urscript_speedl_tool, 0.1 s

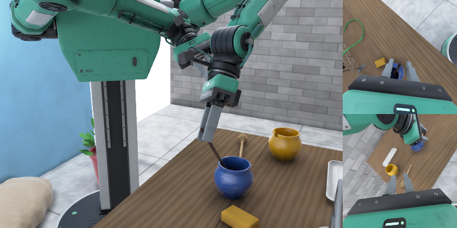R 111 186 842, 48 58 -65, -87 40 -29, 22. L 71 264 615, -29 86 -42, -14 39 91, 36. Camera 381, 0 33 94, 100 0 0

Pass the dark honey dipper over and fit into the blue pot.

speedl(in_tool([0.000, 0.000, 0.000, 0.00, 0.00, 0.00]), a=5) # right
rq_move(205) # right
speedl(in_tool([0.005, -0.007, -0.162, 0.00, 0.00, 0.00]), a=5) # left
rq_move(171) # left
